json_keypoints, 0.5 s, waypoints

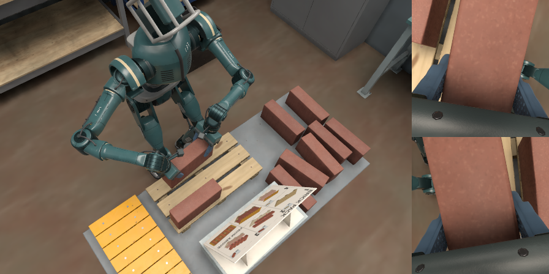R 439 -301 289, -1 42 -91, 100 -1 -1, 67. L 441 -153 290, -2 -41 -91, -100 1 2, 67. Base. Camera 906 -635 1536, -34 37 -86, 69 72 4
{"right": {"points": [440.2, -351.1, 397.9, 395.8, -300.9, 289.4, 482.7, -301.6, 288.3]}, "left": {"points": [442.6, -103.8, 399.5, 397.1, -152.7, 290.8, 484.1, -153.2, 289.4]}, "base": [0.0, 0.0, 0.000]}

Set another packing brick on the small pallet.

{"right": {"points": [438.0, -349.3, 407.9, 399.3, -298.9, 299.0, 476.3, -299.0, 298.8]}, "left": {"points": [441.8, -98.3, 410.7, 402.9, -150.9, 302.9, 480.3, -149.9, 302.4]}, "base": [-25.3, -15.2, -0.106]}
